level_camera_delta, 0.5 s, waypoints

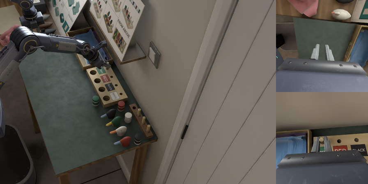R -19 1303 1261, 58 76 28, 44 0 -90, 12. L -405 1232 1372, 8 100 4, 90 -9 43, 18. Base. Camera 1362, 8 76 64, 99 -11 0

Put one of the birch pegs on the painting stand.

R500509500500500500488 L500500500500500500500 B500500500
